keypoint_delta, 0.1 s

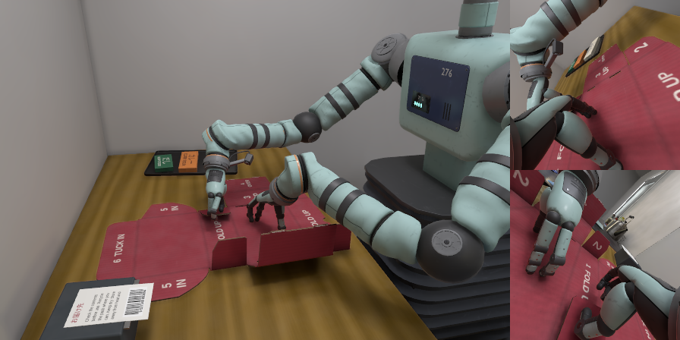R -89 459 756, -1 99 -14, -11 -14 -98, 24, tips 16 14 90, 13 65 91, 5 37 63. L 32 468 735, -2 100 2, 69 3 -73, 80, tips 13 8 104, 18 -82 106, 3 -86 105. Base. Camera 481, 0 40 91, 100 0 0

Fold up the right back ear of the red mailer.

R500516496501500504500498495t499498501i500500500m500501500 L500510499491500510512502489t500495502i500498499m500501501 B500500500
